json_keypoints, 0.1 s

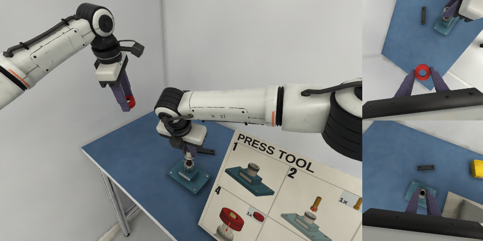R 591 19 987, 41 -15 -90, -35 -94 0, 21. L 668 240 1127, 32 0 -95, -94 -8 -32, 49. Base. Camera 159 8 1392, 84 8 -54, 9 -100 0
{"right": {"points": [541.6, 37.4, 1094.3, 598.3, 38.2, 986.7, 584.1, -0.1, 986.7]}, "left": {"points": [629.2, 239.5, 1240.8, 635.3, 236.9, 1116.2, 700.1, 242.1, 1138.2]}, "base": [0.0, 0.0, 0.000]}

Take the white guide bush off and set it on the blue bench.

{"right": {"points": [541.2, 37.4, 1114.6, 594.1, 28.2, 1006.8, 587.2, 9.5, 1006.9]}, "left": {"points": [629.4, 239.5, 1241.1, 640.0, 237.2, 1118.0, 695.4, 241.8, 1136.7]}}
